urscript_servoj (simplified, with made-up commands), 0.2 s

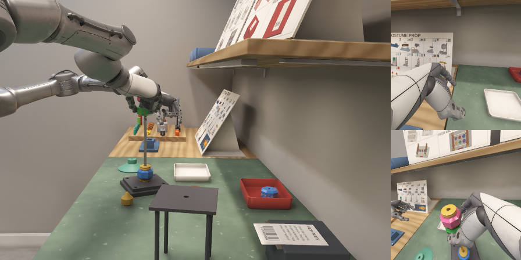R joints 130 83 -111 116 -90 36 -80, 584 -140 247, 21 68 -70, 95 -30 0, 27, tips 14 20 134, 16 77 135, 7 49 68, -11 47 60. L joints 87 65 -73 103 74 -50 84, 755 150 162, 7 -53 -84, -99 -12 0, 40, tips 12 -12 134, 16 -89 135, 7 -47 80, -11 -43 71. Torso joints 523. Base. Camera 352 -1077 360, 38 91 -18, 93 -38 3
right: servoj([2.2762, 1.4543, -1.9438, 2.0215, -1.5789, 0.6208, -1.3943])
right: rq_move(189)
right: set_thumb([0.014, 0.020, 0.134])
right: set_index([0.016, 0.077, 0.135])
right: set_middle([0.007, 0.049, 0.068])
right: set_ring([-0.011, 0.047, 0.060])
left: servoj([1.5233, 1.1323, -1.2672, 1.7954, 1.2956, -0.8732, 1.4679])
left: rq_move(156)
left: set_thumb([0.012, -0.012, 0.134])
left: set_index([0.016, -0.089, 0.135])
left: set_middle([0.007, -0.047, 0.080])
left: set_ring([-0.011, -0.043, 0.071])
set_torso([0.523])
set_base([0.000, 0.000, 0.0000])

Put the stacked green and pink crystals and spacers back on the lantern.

right: servoj([2.2606, 1.4514, -1.9471, 2.0362, -1.6191, 0.6086, -1.3595])
right: rq_move(226)
right: set_thumb([0.013, 0.035, 0.131])
right: set_index([0.018, 0.063, 0.132])
right: set_middle([0.007, 0.048, 0.068])
left: rq_move(157)
left: set_thumb([0.013, -0.012, 0.134])
left: set_index([0.017, -0.090, 0.135])
set_base([0.000, 0.000, 0.0004])
